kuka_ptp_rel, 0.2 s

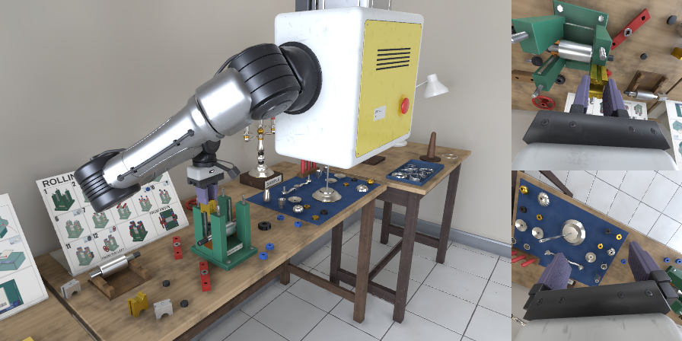R joints -42 121 12 125 96 -71 12, 326 -422 320, -31 -21 -93, -57 82 0, 94. L joints 53 32 -79 117 58 -95 81, 389 89 209, 0 0 -100, -1 100 0, 24. Torso joints 488. Base. Camera -376 710 625, 64 -70 -32, -74 -67 -2

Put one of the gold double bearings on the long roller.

L: PTP_REL {A1 -0.79, A2 -0.10, A3 -0.55, A4 -1.10, A5 -1.09, A6 1.07, A7 -0.65}
L: GRIP(0.3)
